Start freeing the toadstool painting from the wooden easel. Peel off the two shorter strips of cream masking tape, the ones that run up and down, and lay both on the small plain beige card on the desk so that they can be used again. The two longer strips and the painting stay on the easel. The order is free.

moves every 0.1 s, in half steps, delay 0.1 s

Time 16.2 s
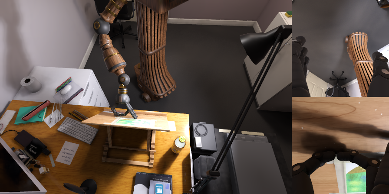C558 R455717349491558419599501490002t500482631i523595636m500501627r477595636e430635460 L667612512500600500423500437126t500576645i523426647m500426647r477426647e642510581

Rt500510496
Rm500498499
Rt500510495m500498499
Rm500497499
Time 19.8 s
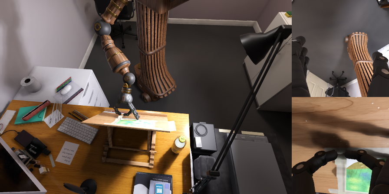C558 R457714350478562425597508478012t500486632i523602630m500515631r477603629e431636458 L667612511500600500423500437126t500576645i523426647m500426647r477426647e642510581

Rt500507497
Rt500507497
Rt500506498m500498499
Rt500502497m500495497r500499501
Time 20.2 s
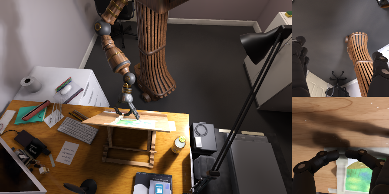C558 R457713350478562425597508478010t500489631i523602630m500517632r477603629e431636458 L667612511500600500423500437126t500576645i523426647m500426647r477426647e642510581

Rt500504496i500498502m500492496r500496503
Rt500506495i500494505m500489495r500494505
Ri500492507m500490495r500494505
Ri500493506r500494505
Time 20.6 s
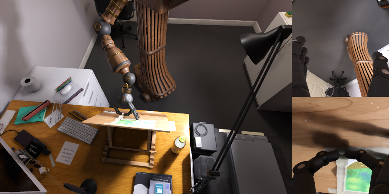C558 R457713350478562425597508479009t500489630i523599633m500515631r477599632e431636458 L667612511500600500423500437126t500576645i523426647m500426647r477426647e642510581

R497500500i500494505r500494505
Ri500494504r500494505
R496500501
R494500500i500496502r500493505
